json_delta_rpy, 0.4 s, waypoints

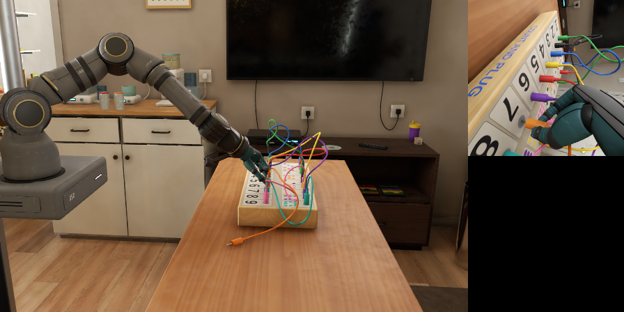R 636 165 88, 58 -21 -79, 34 94 0, 1, tips 14 29 104, 13 49 105, 6 38 53. Base. Camera 664 -977 465, -10 96 -26, 99 10 0

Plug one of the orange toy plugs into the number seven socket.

{"arm": {"position": {"x": -2.1, "y": -0.4, "z": -6.6}, "rotation": {"roll": -0.1, "pitch": 0.1, "yaw": 0.0}, "grip": 0.00, "thumb": {"thumb_x": 4.0, "thumb_y": 25.9, "thumb_z": -12.0}, "index": {"index_x": 5.0, "index_y": -24.9, "index_z": -12.9}, "middle": {"middle_x": 0.0, "middle_y": 0.0, "middle_z": 0.2}}, "base": {"forward": 0.0, "left": -0.2, "turn_left": 0.0}}
